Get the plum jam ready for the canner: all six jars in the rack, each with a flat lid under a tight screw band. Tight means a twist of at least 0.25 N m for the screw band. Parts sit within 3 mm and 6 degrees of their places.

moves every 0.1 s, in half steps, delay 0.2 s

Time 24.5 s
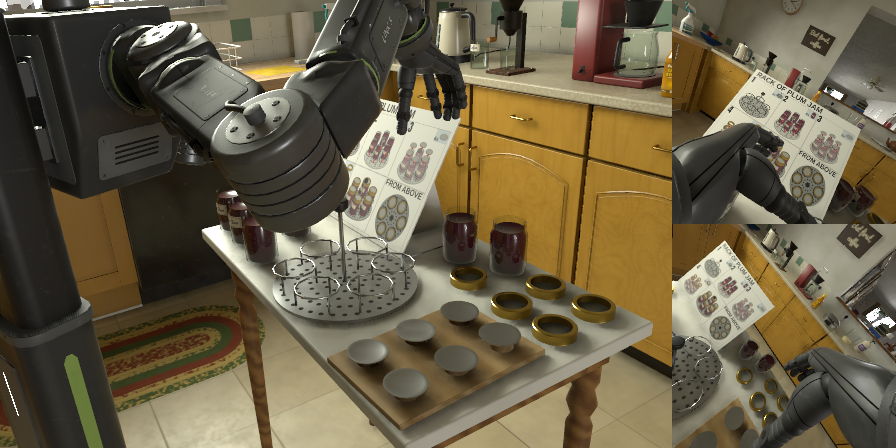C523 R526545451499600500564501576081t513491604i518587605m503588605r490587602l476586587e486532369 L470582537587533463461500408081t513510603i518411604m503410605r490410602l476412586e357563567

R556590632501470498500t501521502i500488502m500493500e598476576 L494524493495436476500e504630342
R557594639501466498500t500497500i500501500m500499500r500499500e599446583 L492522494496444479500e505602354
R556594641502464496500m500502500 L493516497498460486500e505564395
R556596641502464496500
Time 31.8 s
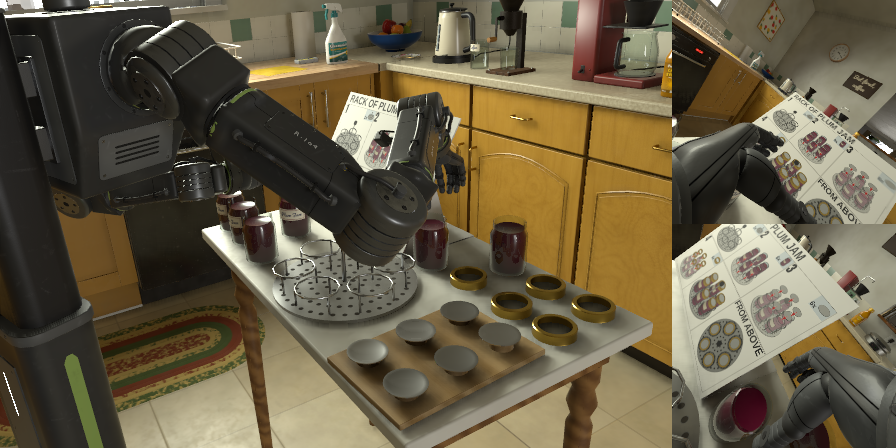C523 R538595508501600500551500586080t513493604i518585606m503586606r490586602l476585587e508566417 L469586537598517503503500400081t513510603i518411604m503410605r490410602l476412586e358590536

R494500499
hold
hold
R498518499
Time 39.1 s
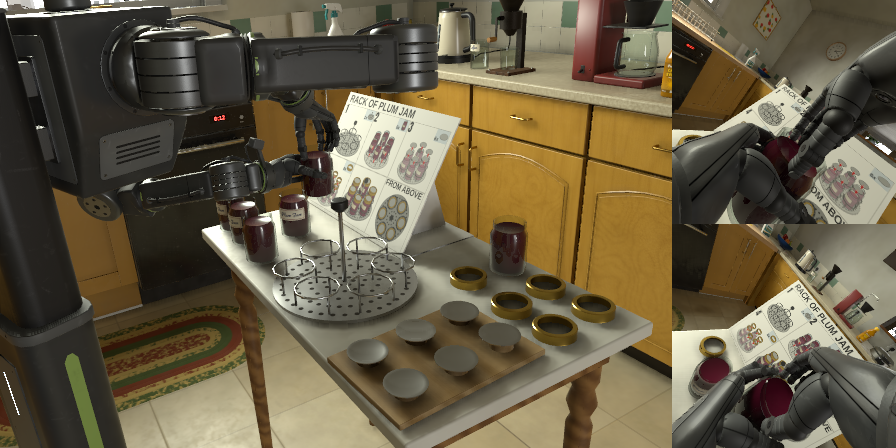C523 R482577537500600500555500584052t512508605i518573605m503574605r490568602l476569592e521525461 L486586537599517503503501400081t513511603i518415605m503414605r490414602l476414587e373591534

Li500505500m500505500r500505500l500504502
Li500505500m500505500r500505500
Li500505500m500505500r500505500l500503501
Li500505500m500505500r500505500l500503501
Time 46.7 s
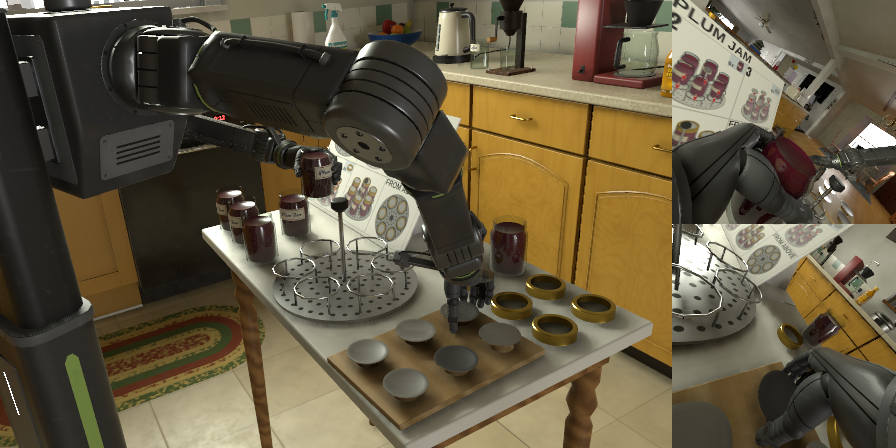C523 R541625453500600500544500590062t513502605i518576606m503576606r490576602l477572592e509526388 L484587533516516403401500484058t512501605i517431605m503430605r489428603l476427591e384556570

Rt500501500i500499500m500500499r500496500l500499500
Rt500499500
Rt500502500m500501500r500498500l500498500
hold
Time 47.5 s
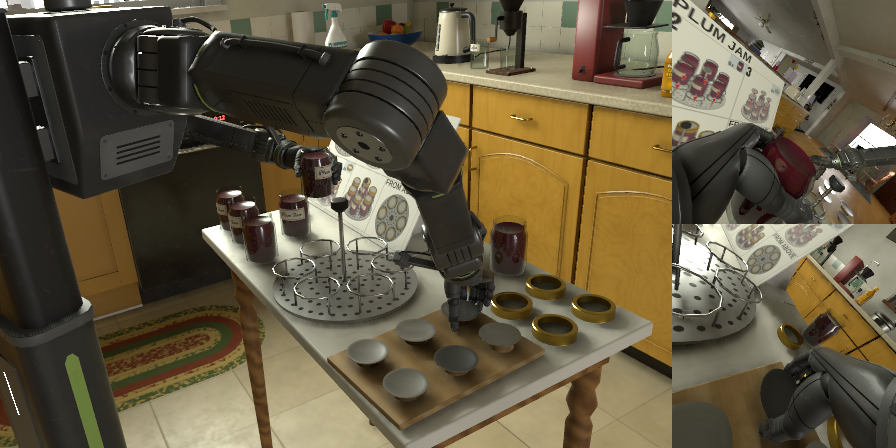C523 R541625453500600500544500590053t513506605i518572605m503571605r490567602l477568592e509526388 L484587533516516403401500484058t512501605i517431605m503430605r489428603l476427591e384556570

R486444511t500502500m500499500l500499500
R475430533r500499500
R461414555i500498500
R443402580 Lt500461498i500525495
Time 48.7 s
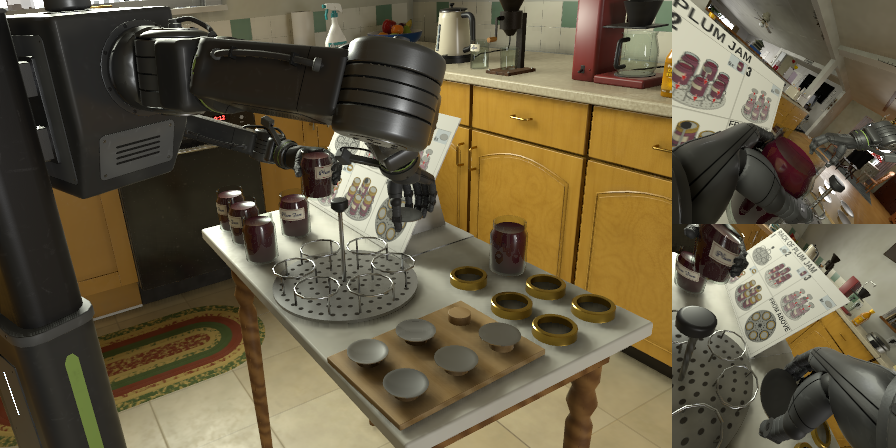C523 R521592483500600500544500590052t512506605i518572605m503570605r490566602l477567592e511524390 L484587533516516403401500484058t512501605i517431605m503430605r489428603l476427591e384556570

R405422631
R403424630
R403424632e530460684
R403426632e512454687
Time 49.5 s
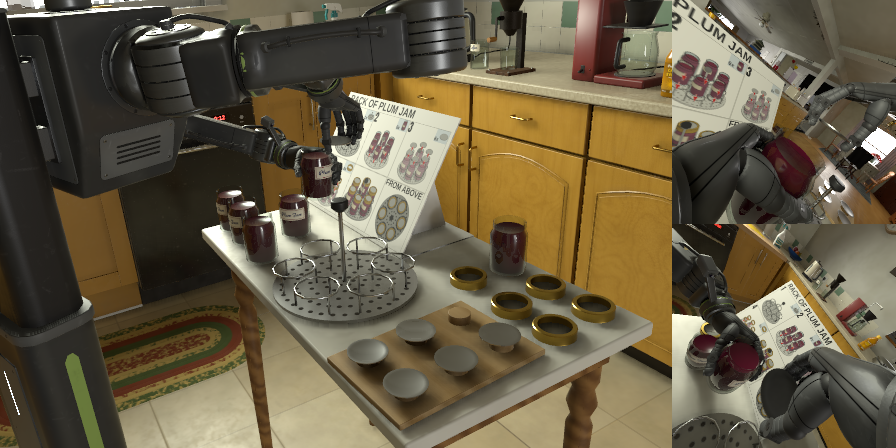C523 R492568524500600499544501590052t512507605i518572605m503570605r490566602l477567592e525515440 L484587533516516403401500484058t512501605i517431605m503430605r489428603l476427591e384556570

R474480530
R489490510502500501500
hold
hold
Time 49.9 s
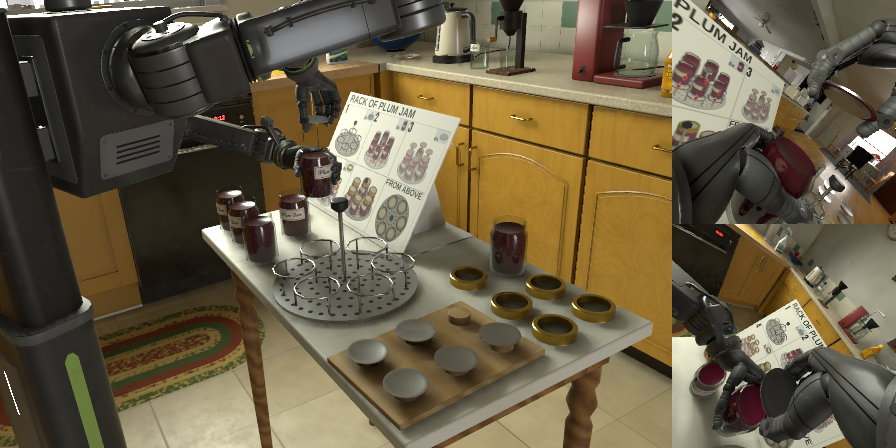C523 R483562536500600499544500590051t513507605i518572605m503570605r490566602l477567592e521505456 L484587534516516403401500484058t512501605i517431605m503430605r489428603l476427591e384556570

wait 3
R499500497
R502500496
hold
hold
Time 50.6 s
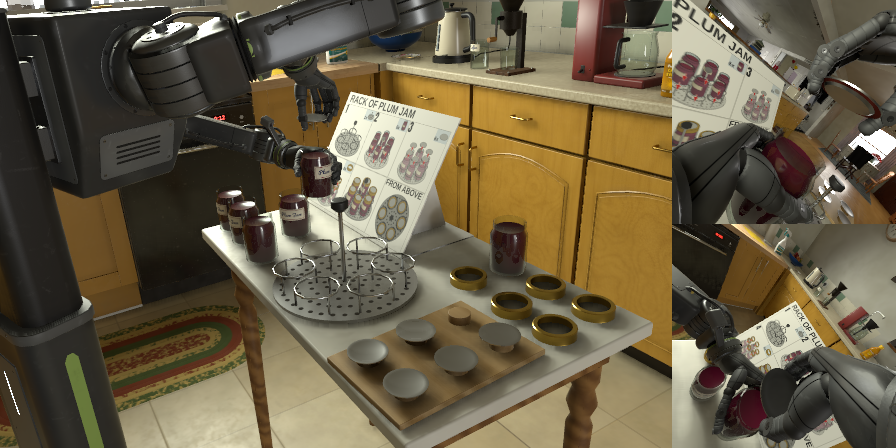C523 R483562536500600500544500590051t513507605i518572605m503570605r490566602l477567592e520504457 L484587534516516403401500484058t512501605i517431605m503430605r489428603l476427591e384556570

hold
hold
R496518500 L498496499501500498500
R493536501 L500496500503500497500
R493550501 L500498500
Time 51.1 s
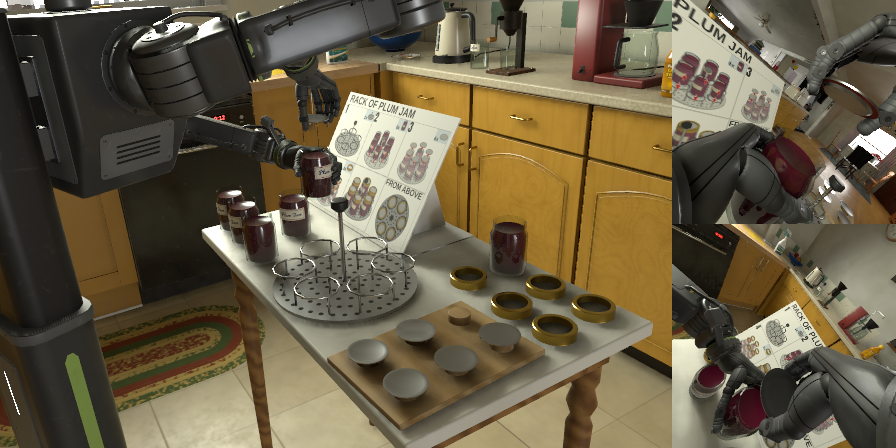C523 R483562536500600500544500590051t513507605i518572605m503570605r490566602l477567592e520504456 L484587534516516403401500484058t512501605i517431605m503430605r489428603l476427591e384556570

R496552500 L500498500503500497500
R496546498 L498498499502500496500
R497536497
R497522497
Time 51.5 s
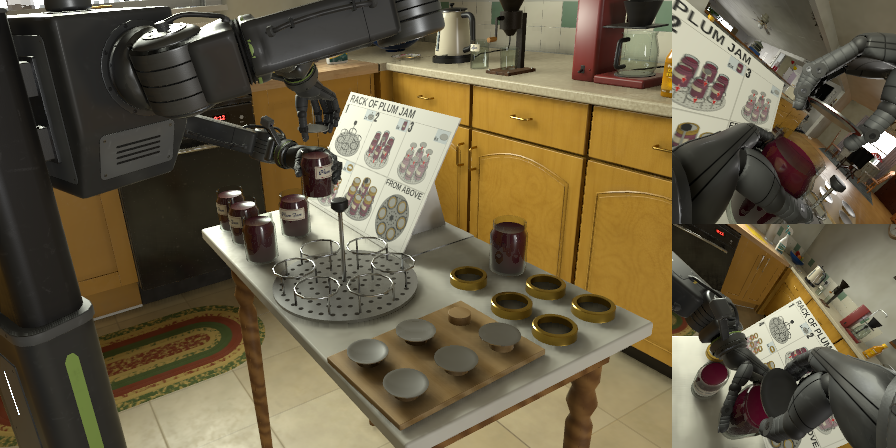C523 R483568536500600500544500590051t513507605i518572605m503570605r490566602l477567592e521508458 L484587534516517403401502484058t512501605i517431605m503430605r489428603l476427591e384557570

hold
hold
hold
hold
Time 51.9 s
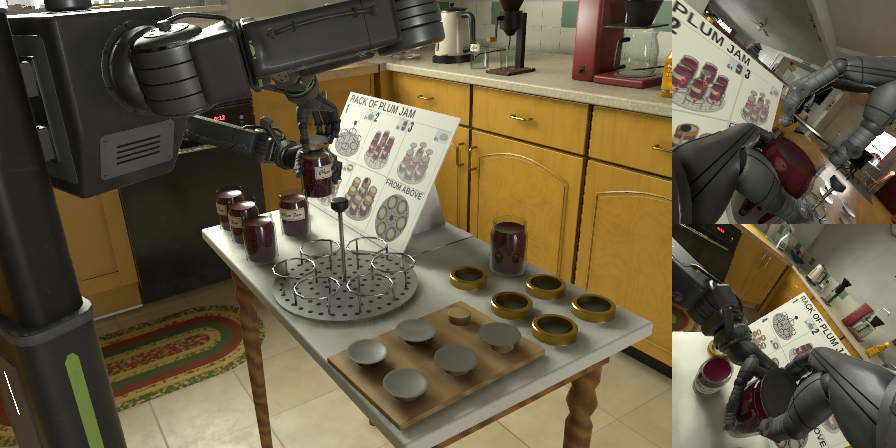C523 R483573536500600500544500590051t513507605i518572605m503570605r490566602l477567592e521511459 L484587534516517403401503484058t512501605i517431605m503430605r489428603l476427591e384557570

hold
hold
L499496497
Rt499502500i500497500
hold
L499496497
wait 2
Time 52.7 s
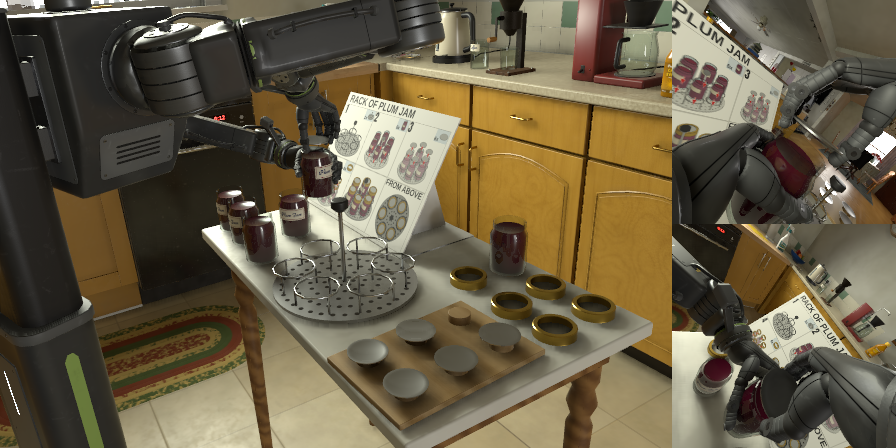C523 R483573536500600500544500590051t512507605i518572605m503570605r490566602l477567592e521511459 L484587534516517403401503484058t512501605i517431605m503430605r489428603l476427591e384557570

R498500499t500501500i500499500
R500502500t501500500i500500501
Rt500499500i500501500m500501500r500501500l500501500
R500504500t500498500i500501500m500502500r500502500l500502500
R499506497t500498500i500502500m500503500r500503500l500503500
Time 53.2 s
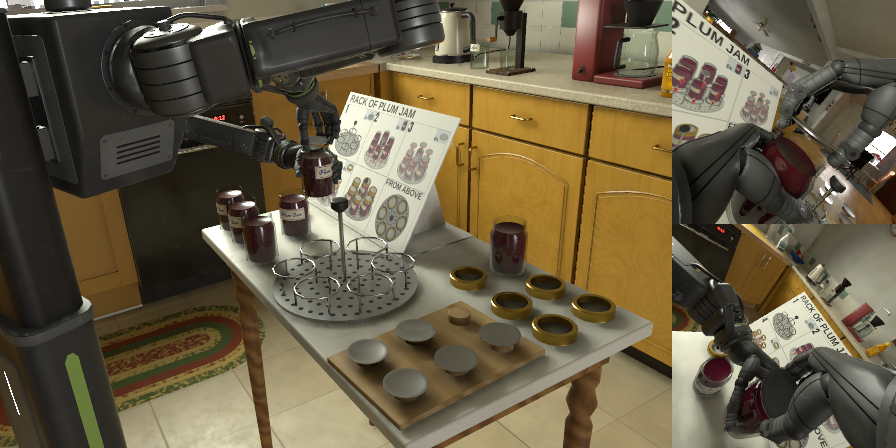C523 R483573536500600500544500590052t512506605i518573606m503570605r490566602l477567592e521511459 L484586534516517403401503484058t512501605i517431605m503430605r489428603l476427591e384557570

R499510497t500497500i500503500m500504500r500504500l500504500
Rt500492500i500508500m500510500r500512500l500511498
R498508499t500493500i500506500r500513500l500511497
hold
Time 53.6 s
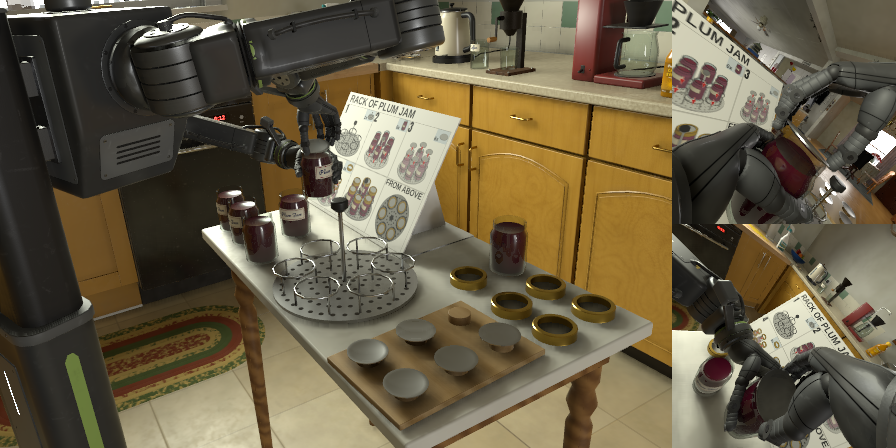C523 R483574536500600500544500590059t512503605i518576606m503574605r490570603l477572592e521512459 L484586534516517403401503484058t512501605i517431605m503430605r489428603l476427591e384557570

hold
Rl500501500
Rl500499501
Rl500500501
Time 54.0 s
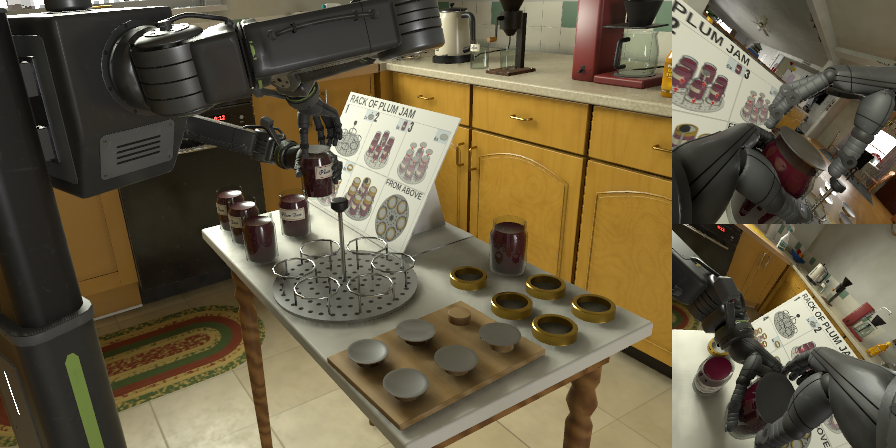C523 R483575536500600500544500590071t512497605i518581606m503581605r490581603l477581589e521512459 L484586534516517403401503484058t512501605i517431605m503430605r489428603l476427591e384557570

hold
R497496497t500497500i499504500m500504500r500504500l500504498
R497478497t500496500i499505500m500505500r500505500l500505497e498484499
R500462496e499474493
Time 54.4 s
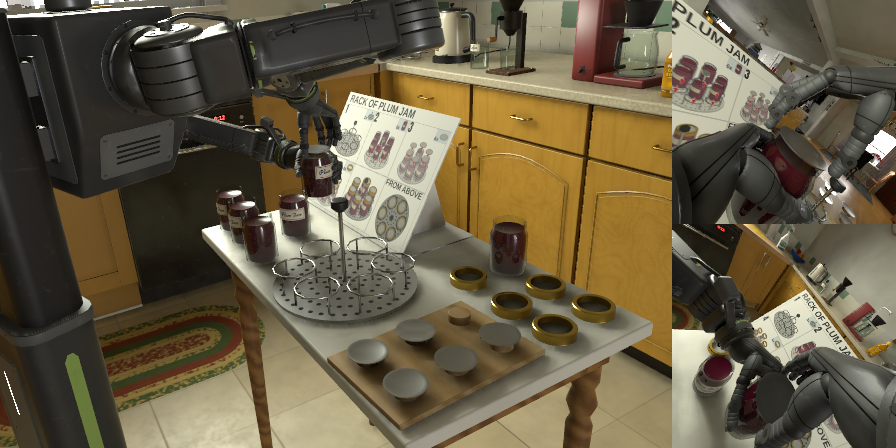C523 R483575536500600500544500590072t512497605i518581606m503581605r490582603l477580590e521512459 L484586534516517403401503484058t512501605i517431605m503430605r489428603l476427591e384557570

R514462489e503476477
R533476475l499503499e507486459
R567498453501492498500
R599520428500482500500
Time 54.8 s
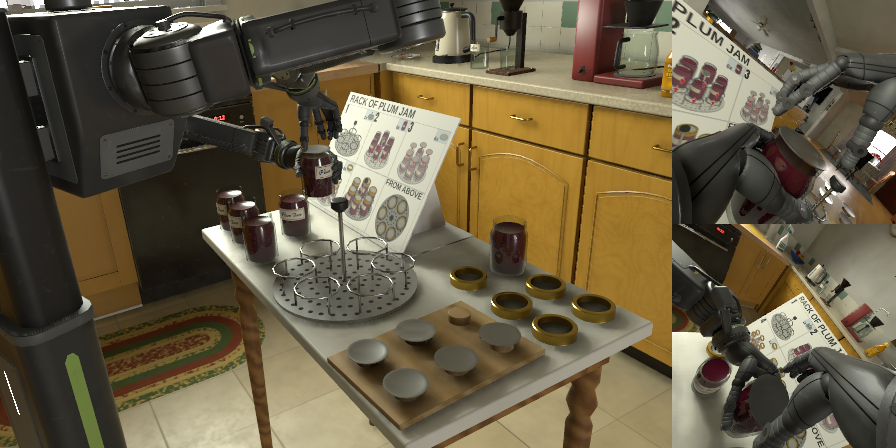C523 R484571536500600500544500590079t512493604i517585606m503586605r490586603l477583588e521510458 L484586534516517403401503484058t512501605i517431605m503430605r489428603l476427591e384557570

R623538410500472500500
R637550398500462500500e506532328
R641558394501456498500e492530339
R641564394501450498500
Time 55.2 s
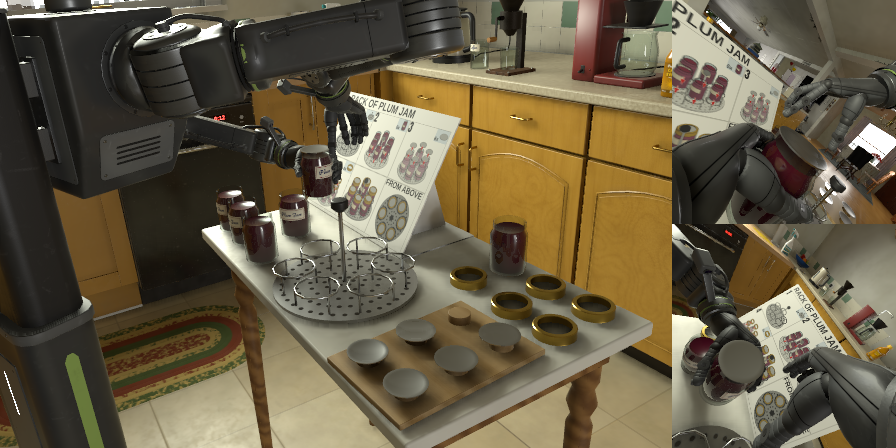C523 R499574526500600500535500594080t512493604i517585606m503586605r490586603l476586587e524512441 L484586534516517403401503484058t512501605i517431605m503430605r489428603l476427591e384557570

R640568396501448498500
R639574397501446498500
R638582399503446497500
R634590399503446497500
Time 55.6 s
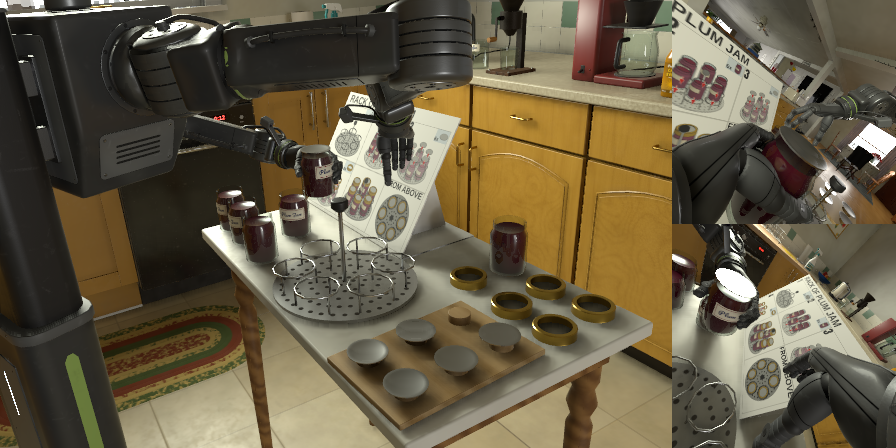C523 R521584510499600499509501600080t512493604i517585606m503586605r490586603l476586587e523516418 L484586533516517403401503484058t512501605i517431605m503430605r489428603l476427591e384557570

R625602404503450497500
R610610415503456497500
R580612437503466497500
R551602459502476496500
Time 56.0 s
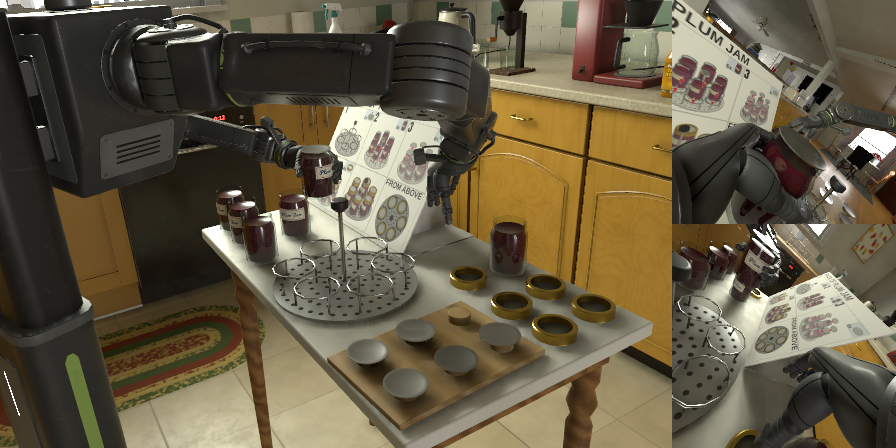C523 R542599495499600499481501598080t512493604i517585606m503586605r490586603l476586587e521522411 L484586533516517403401503484058t512501605i517431605m503430605r489428603l476427591e384557570

R525572478
R508540491501492498500
Re502506514
hold
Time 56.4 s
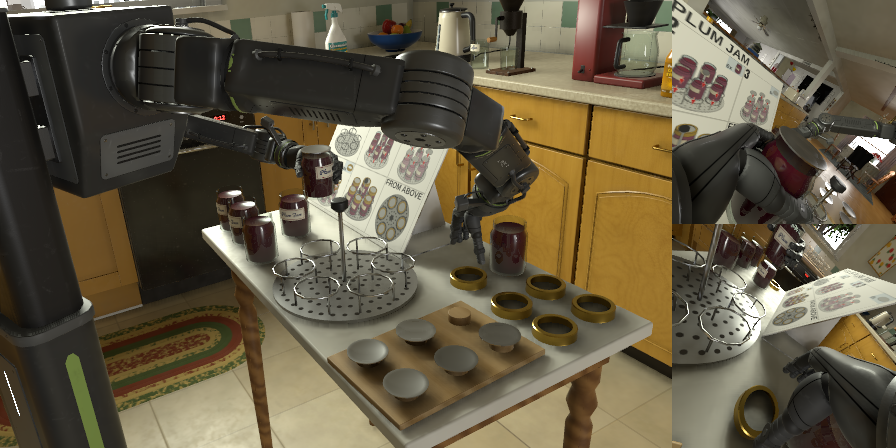C523 R551614488500600500469500595080t512493604i517585606m503586605r490586603l476586587e522531416 L484586533516517403401503484058t512501605i517431605m503430605r489428603l476427591e384557570

Lm501513498r501507499
hold
hold
R496518500498500499500
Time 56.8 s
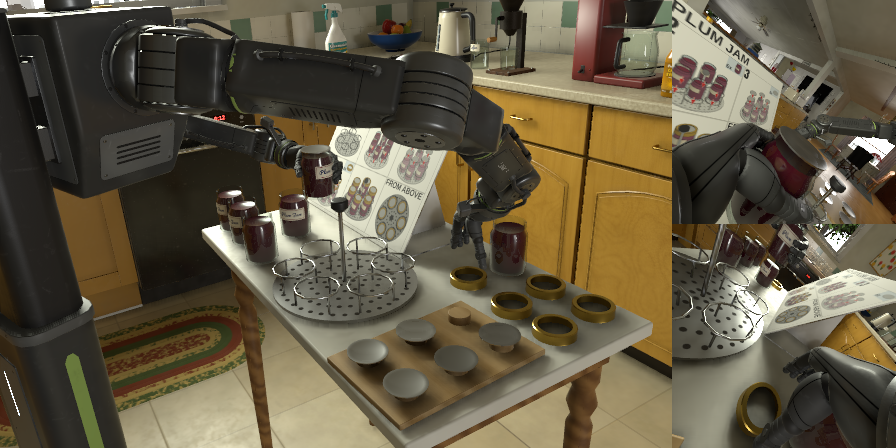C523 R551615488500600501468499595080t512493604i517585606m503586605r490586603l476586587e522532417 L484586533516517403401503484058t512501605i517431605m503430606r489428602l476427591e384557570

R496536500
R496552500
R496556500
R496548500
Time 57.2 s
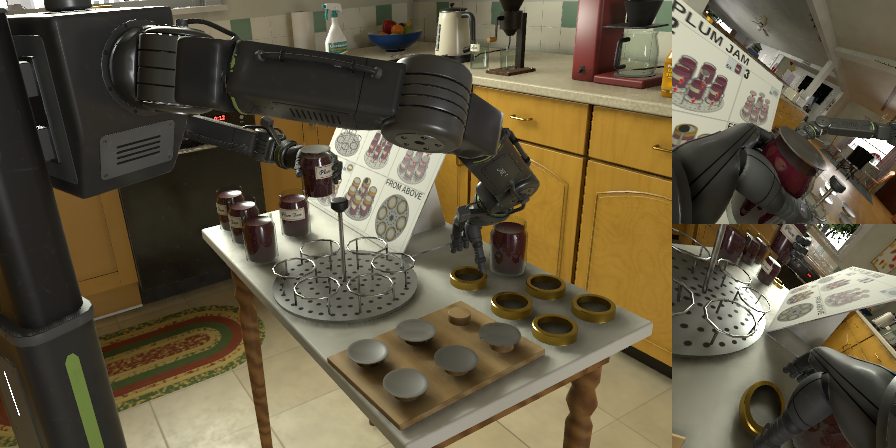C523 R551618488500600500468500595080t512493604i517585606m503586605r490586603l476586587e522533418 L484586533516517403401503484058t512501605i517431605m503430606r489428602l476427591e384557570

R496538500
R496522500
hold
hold
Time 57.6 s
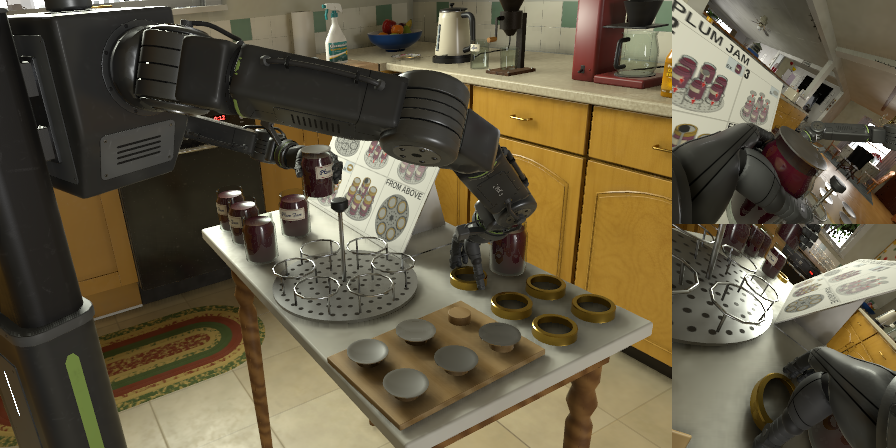C523 R551626488500600500468500595080t512493604i517585606m503586605r490586603l476586587e522538421 L484586533516517403401503484058t512501605i517431605m503430606r489428602l476427591e384557570

hold
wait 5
Rt501505500i500498500m500495500r500496500l500498501
Ri500498500
Rt500505500i501499499m500495500r500496500
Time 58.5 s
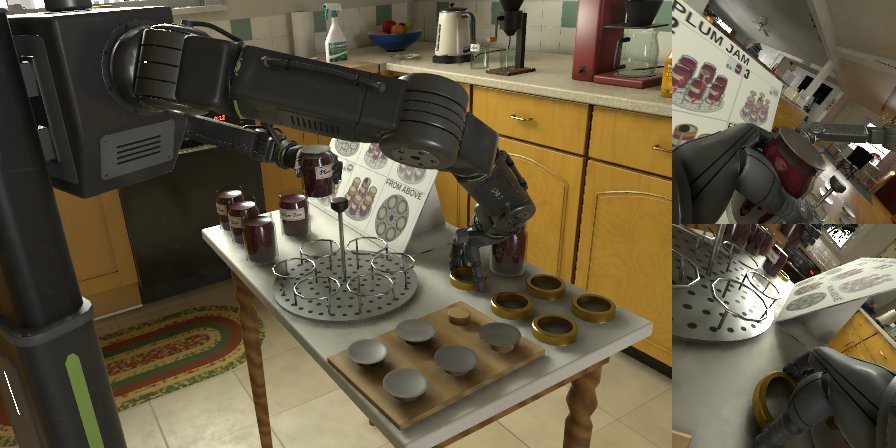C523 R550627488500600500468500595079t512493604i517584606m503586605r490586603l476586587e522539422 L484586533516517403401503484058t512501605i517431605m503430606r489428602l476427591e384557570

Rt500504500i501502499m500495500r500496500
Rt500505500i500503498m500495500r500496500l500499501
Ri500504498m500495500r500496500
Rt500499500i500508498m500495500r500496500l500498501
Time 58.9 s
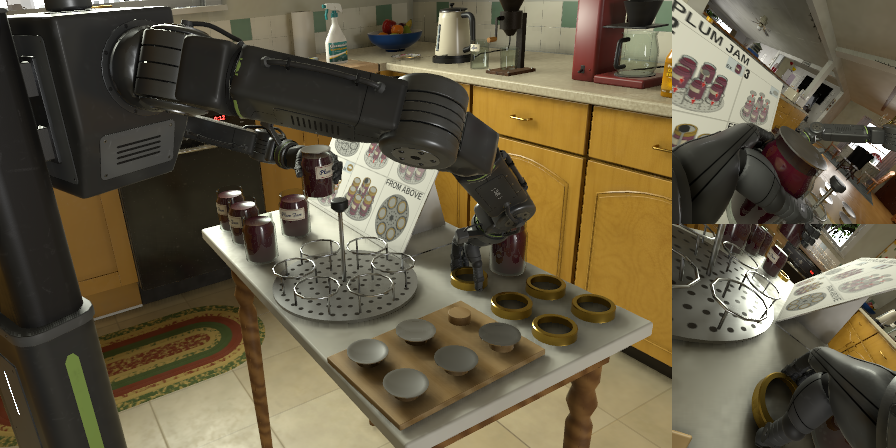C523 R551627488500600500468500595067t513500605i518579607m503579605r490580602l476584588e522539422 L484586533516517403401503484058t512501605i517431605m503430606r489428602l476427591e384557570

Rt500504501i500505499m500499500r500499500l501495502
Rt500512501i500501500m500498500
Rt500521500i500493502m500497500l500498501
Rm500494500
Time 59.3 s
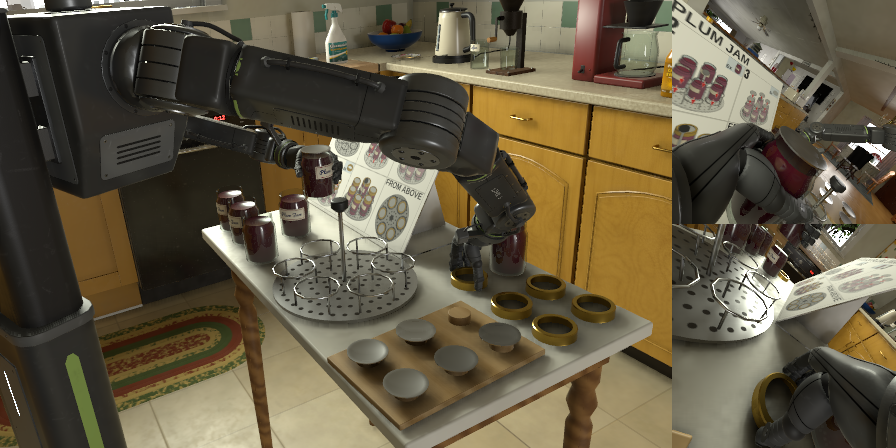C523 R551627488500600500468500595067t513501605i517584606m503577605r490577602l477579590e522539422 L484586533516517403401503484058t512501605i517431605m503430606r489428602l476427591e384557570

Rt500514499i500495501m500490499
Rm501489499
hold
Rt499515499r500499500
R496496500
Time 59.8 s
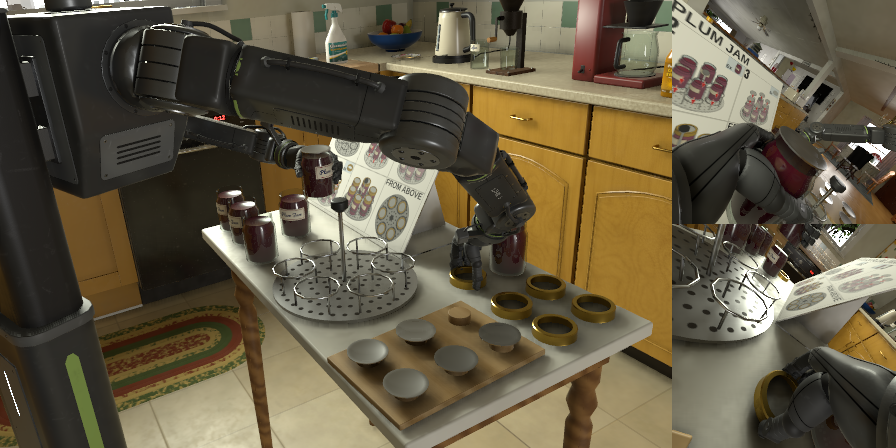C523 R551627488500600500468500595062t513506605i518580607m503579605r490577602l477578591e522539422 L484586533516517403401503484058t512501605i517431605m503430606r489428602l476427591e384557570

hold
hold
hold
R498478499
R496456500
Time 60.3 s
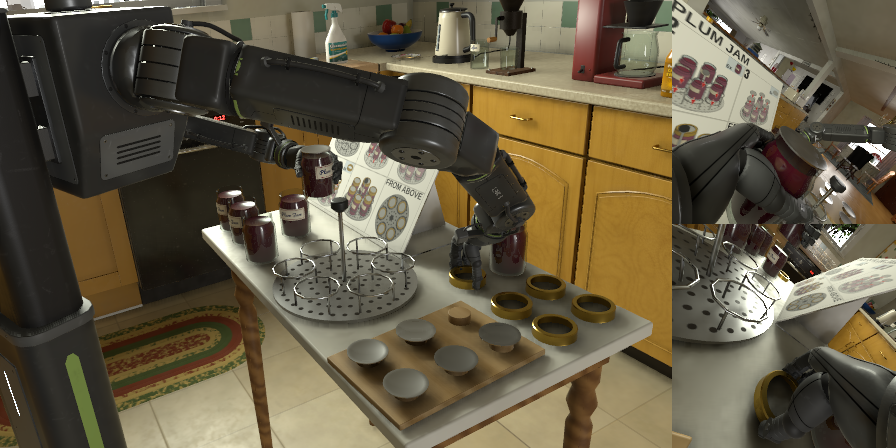C523 R550627488500600500468500595062t513506605i518580607m503579605r490577602l477578591e522538422 L484586533516517403401503484058t512501605i517431605m503430606r489428602l476427591e384557570

R489428504501494498500
R477406512501486498500
R458382525503472499500
R439366539505456498500e504446486
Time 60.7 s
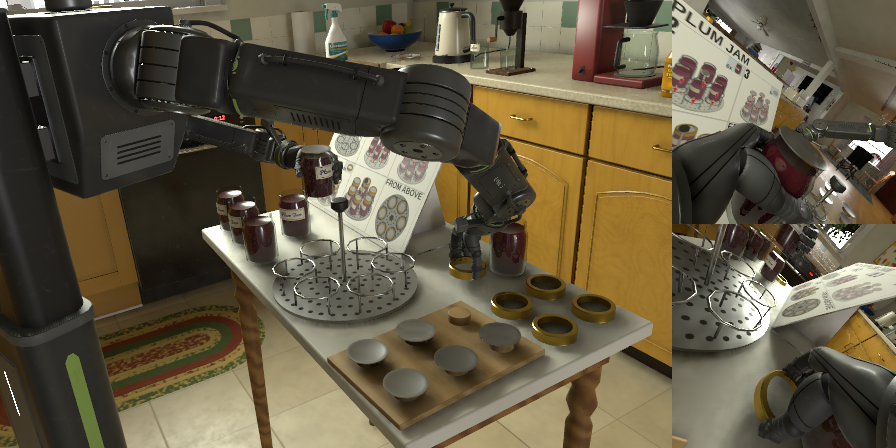C523 R550620489501600500467500594062t513506605i518580607m503579605r490577602l477578591e522536420 L484586533516517403401503484058t512501605i517431605m503430606r489428602l476427591e384557570

R418362553507440499500
R402366564508430497500
R390376572507420499500
R383382577509414500500
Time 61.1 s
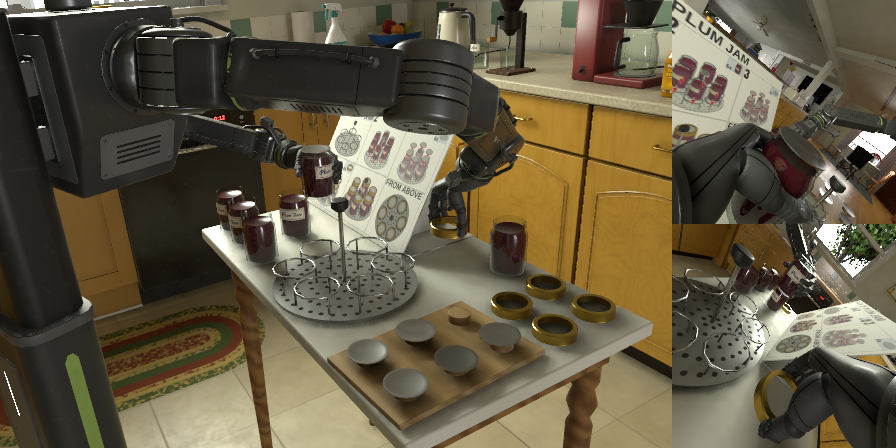C523 R541601495502600503446498584062t513506605i518580607m503579605r490577602l477578591e522528416 L484586533516517403401503484058t512501605i517431605m503430606r489428602l476427591e384557570

R377392581510410502500e516472583
R373398586510410502500e515472600
R369408589511410505500e508472620
R365414593511412505500e503478632
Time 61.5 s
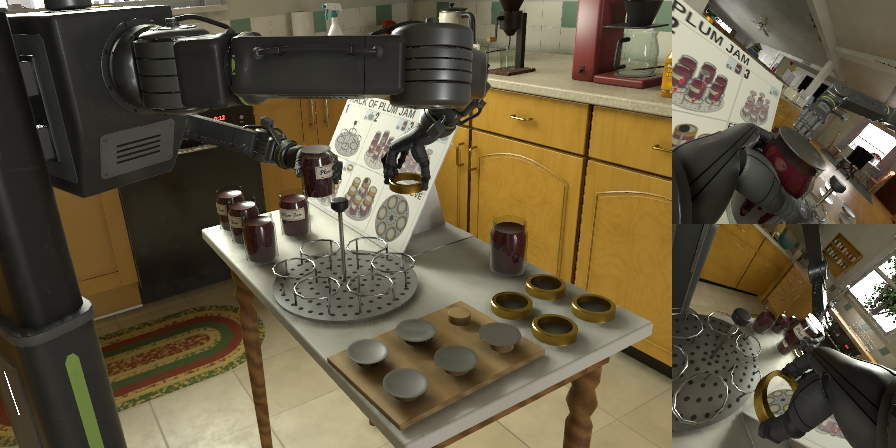C523 R524584507500600508415496553062t513506605i518580607m503579605r490577602l477578591e524523423 L484586533516517403401503484058t512501605i517431605m503430606r489428602l476427591e384557570

R363422597508418506500e493476645
R363430597507426505500
R369446593507440505500
R382462584505452504500
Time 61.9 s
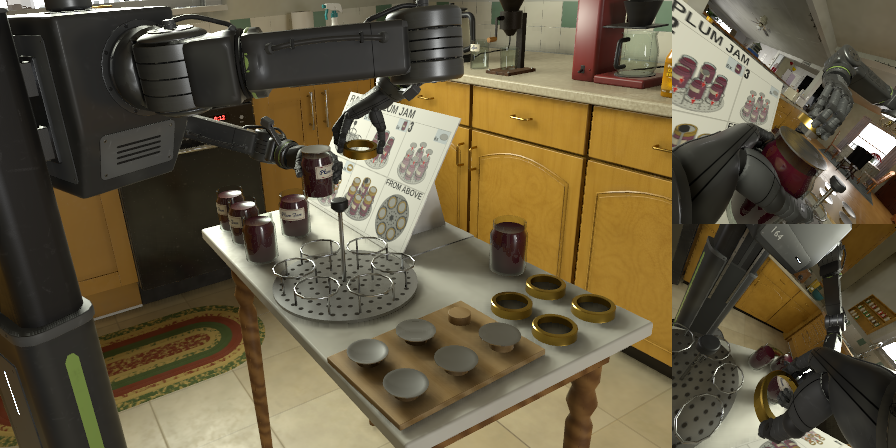C523 R503571521493599512401492509062t513506605i518580607m503579605r490577602l477578591e525519441 L484586533516517403401503484058t512501605i517431605m503430606r489428602l476427591e384557570

R412486562503470503500e472502593
R442506538e480504561
R470514518
R487510505502498501500
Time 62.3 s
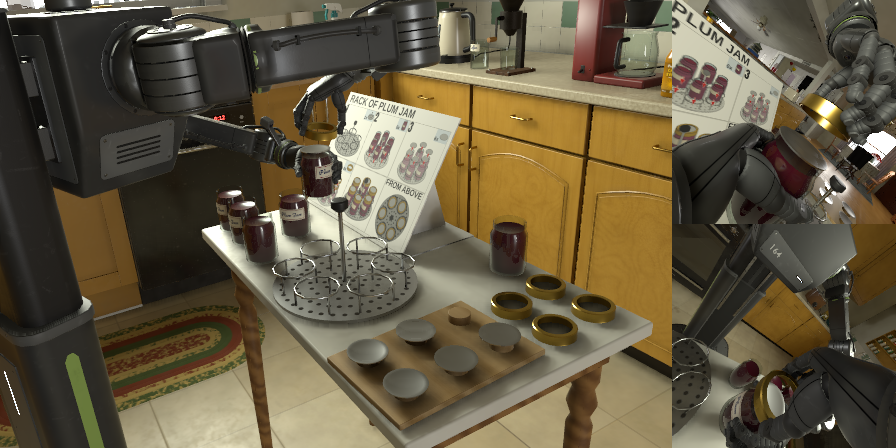C523 R486565534488599511402490484062t513506605i518580607m503579605r490577602l477578591e521517461 L484586534516517403401503484058t512501605i517431605m503430606r489428602l476427591e384557570

hold
hold
hold
R498500499
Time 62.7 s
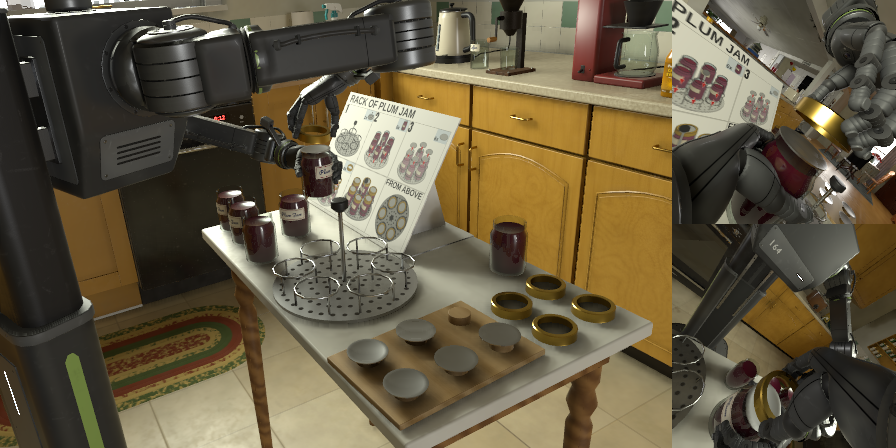C523 R484567535487599511402490482062t513506605i518580607m503579605r490577602l477578591e519518464 L484586534516517403401503484058t512501605i517431605m503430606r489428602l476427591e384557570

hold
R498502499
R499506497
R500510496
R502512496502502501500
R502512496
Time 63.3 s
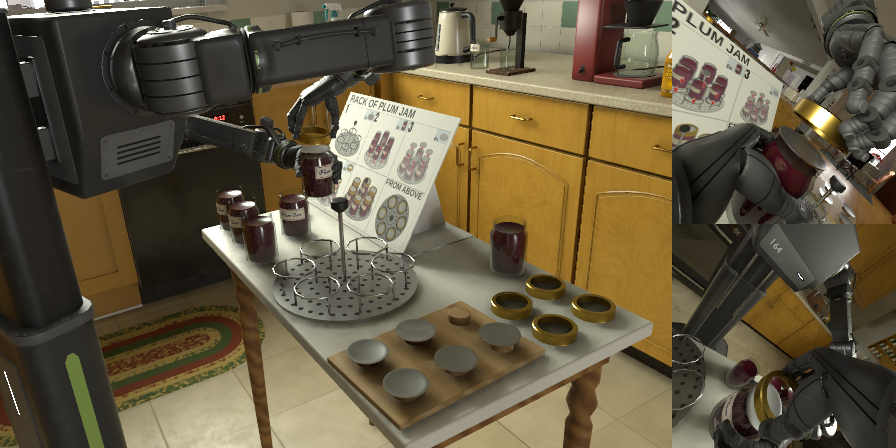C523 R484568535487599512402490483062t513506605i518580607m503579605r490577602l477578591e519518464 L484586534516517403401503484058t512501605i517431605m503430606r489428602l476427591e384557570

R502514496
R500514496
R499514497
R499514497
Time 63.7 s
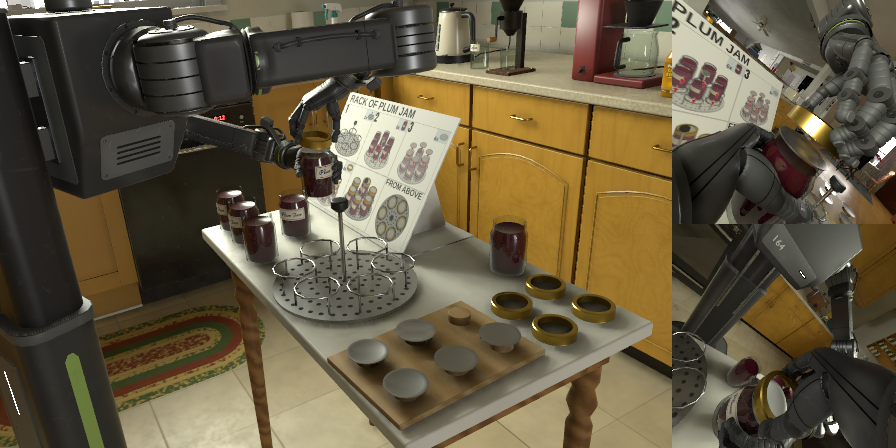C523 R485570535487598512402489483062t513506605i518580607m503579605r490577602l477578591e520519464 L484586534516517403401503484058t512501605i517431605m503430606r489428602l476427591e384557570

R496512498
R493508501
R492504503499500497500
R491502505491500490500
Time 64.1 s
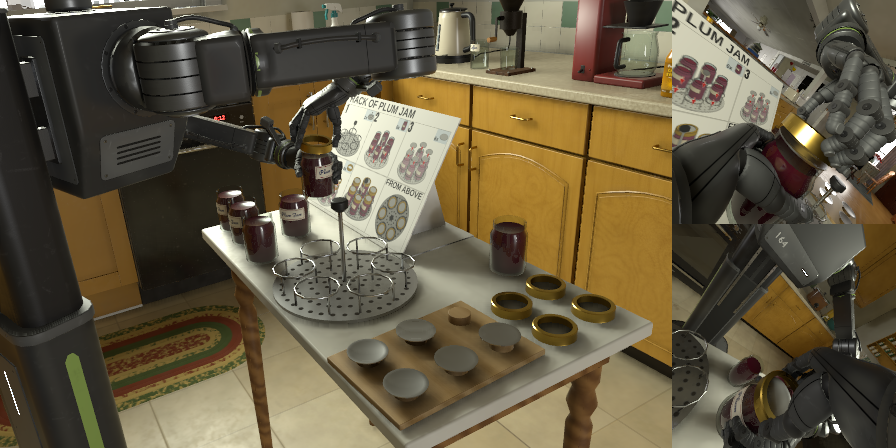C523 R485572535487598512402489483062t513506605i518580607m503579605r490577602l477578591e520521464 L484586534516517403401503484058t512501605i517431605m503430606r489428602l476427591e384557570

R491502505486500483500e485478533
R492504503481500479500e481464544
R493506501483500479500
R496506498487500485500e484472530
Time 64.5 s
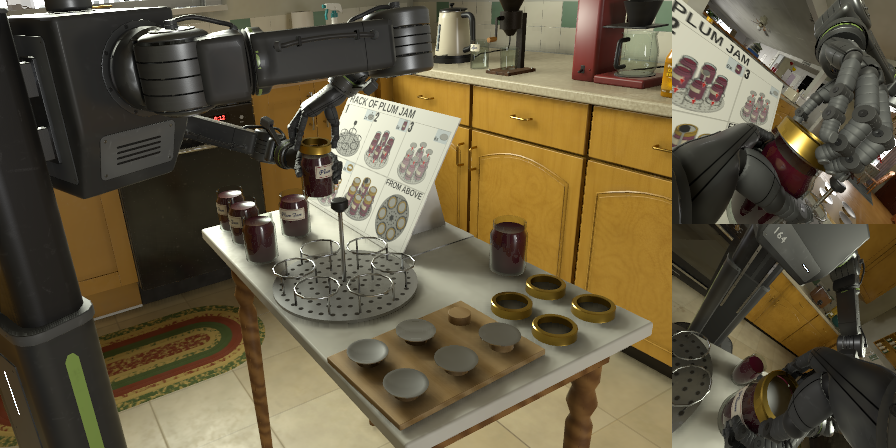C523 R484573535492599508402494484062t513506605i518580607m504579605r490577602l477578591e519520466 L484586534516517403401503484058t512501605i517431605m503430606r489428602l476428591e384557570

R499508497
R499508497
R499506497
hold
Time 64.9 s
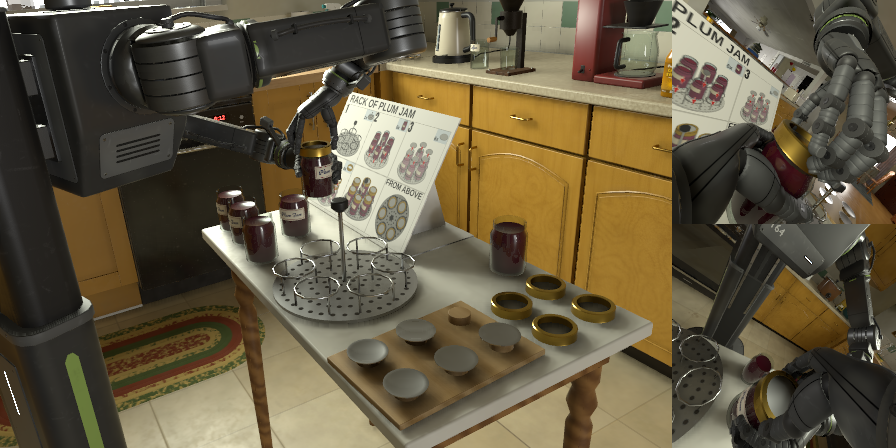C523 R484574536500600501401500484062t513505605i518580607m504579605r490577602l477578591e517515470 L484586534516517403401503484058t512501605i517431605m503430606r489428602l476428591e384557570

hold
R496502498500520500500 L498496499500490500500
R496502498500544500500 L498496499500478500500
R495502496501578498500e523484442 L498496499500462500500
R493500495501604498500 L497496497500448500500
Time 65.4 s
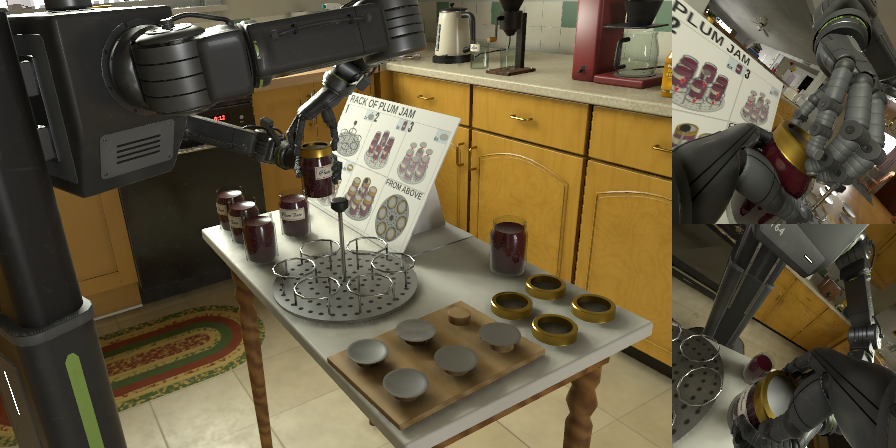C523 R484575536500600501401500485062t513505605i518580607m504579605r490577602l477578591e517515470 L484587534517517403401503483058t512501605i517431605m503430606r489428602l476427591e383557570

R493500495503624499500e522452420 L497494497500438500500
R493500497504632502500e510432432 L497496497500434500500
R492500499504630502500 L496496498502434501500
R489502500504624502500 L496496500502438501500
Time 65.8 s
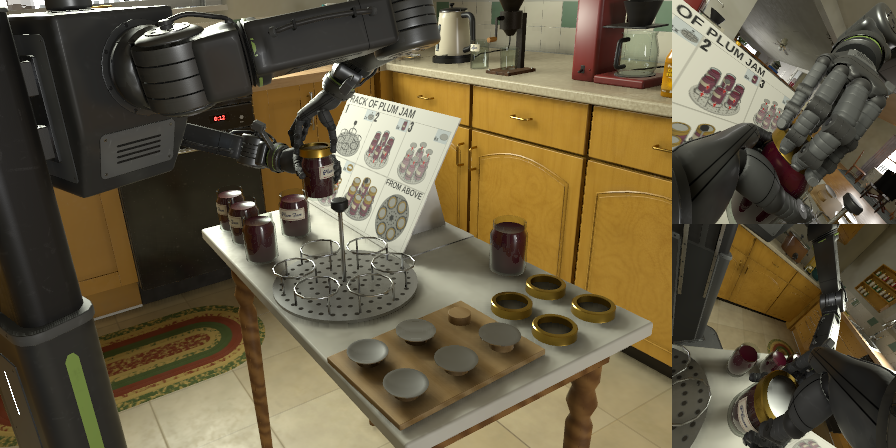C523 R483575535503600500405502532062t513505605i518580607m504579605r490577602l477578591e520511461 L485587534539516410408503461058t512501605i517431605m503430606r489428602l476427591e375561569

R489500500505604504500e427342538 L494496499501446503500m501513496l503508501
R493498497505580504500e419360550 L494494499500458500500
R496498494503558503500e443412536 L495494498500468500500
R496500494501546503500e483474510 L497496497500476500500
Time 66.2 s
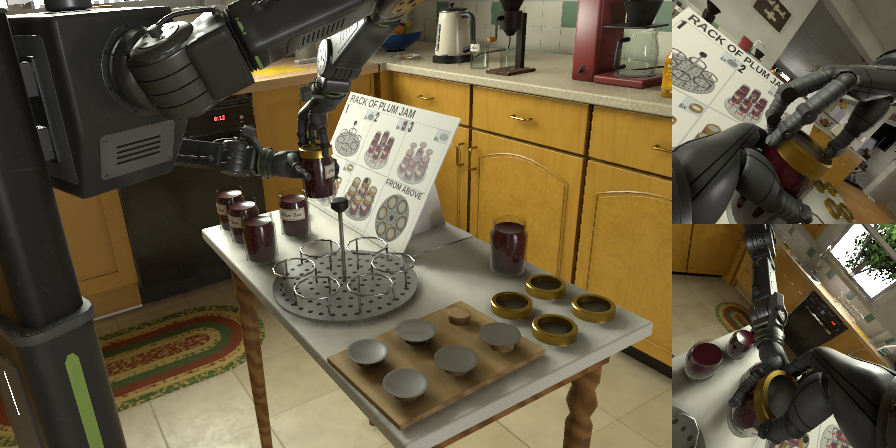C523 R483576536503600499446502584062t513505605i518580607m504579605r490577602l477578591e516493458 L486587535566517427426503433058t512501605i517431605m503430606r489428602l476428591e366571562

R495502496499542502500 L500496496500478500500
R496502498500542500500e538556478 L502496496500478500500
R498500499501548498500t502515499i499497500m500489500e546576474 L499496497500476500500
R497500501501572498500r500498500 L499496497500464500500
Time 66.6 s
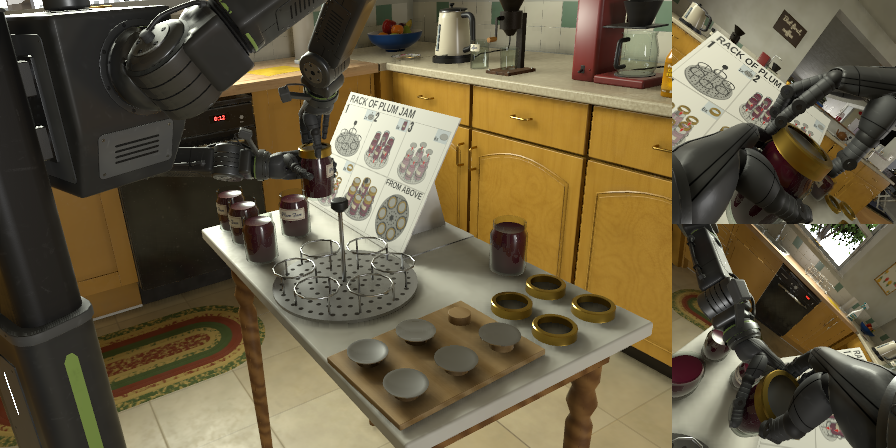C523 R482575535502600499472501596062t512506605i518580607m504580605r490577602l477578591e511483461 L486587535577517438437502422058t512501605i517431605m503430605r489428602l476427591e364578555

R497500501503600499500 L497496497500450500500
R498500504503622499500e499548552 L496496498500438500500e511570387
R498500505503632497500e474522583 L496496498500432500500
R497500507503636497500e450496605 L496496500500430500500
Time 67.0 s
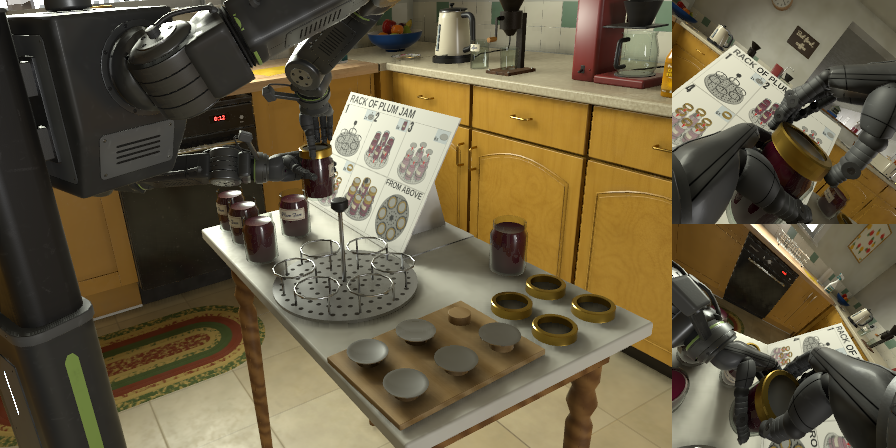C523 R482576535502600498505502600061t513506605i517580606m503580605r489577602l477578591e516494458 L486587535586517452451502413058t512501605i517431605m503430605r489428602l476427591e363585546

R497502507503636497500e417460619 L496496500500430500500
R498502505502636496500e395442620 L496496500499430502500
R499500502502632496500e386440609 L496496498500432500500
R500500500500614496500e393452588 L497494497500442500500
